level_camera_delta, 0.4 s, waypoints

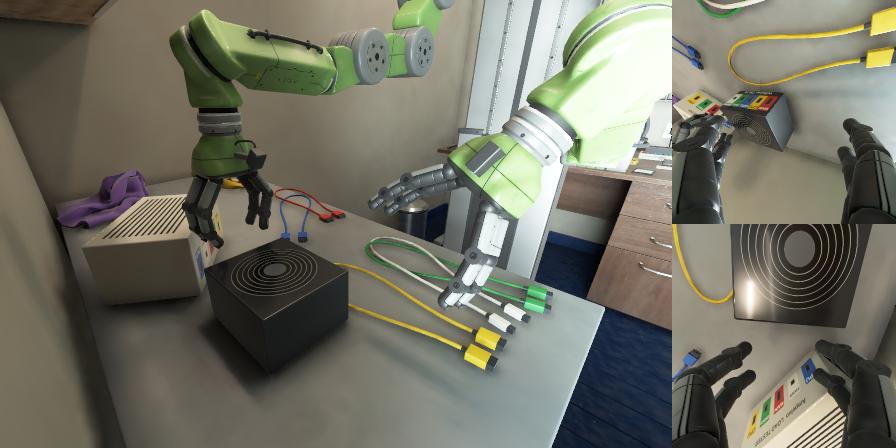R -169 210 455, -2 100 -3, -62 -3 -78, 70, tips 18 -43 147, 18 43 146, -18 42 146, -18 -42 146. L 95 178 325, -62 78 9, 42 42 -80, 126, tips 18 74 147, 18 -74 147, -18 -74 147, -18 74 147. Base. Camera 325, -1 41 91, 100 2 0

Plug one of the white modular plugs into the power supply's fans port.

R492500496506512500501t500500500i500500500m500500500r500500500 L500500500t500500500i500500500m500500500r500500500 B500500500
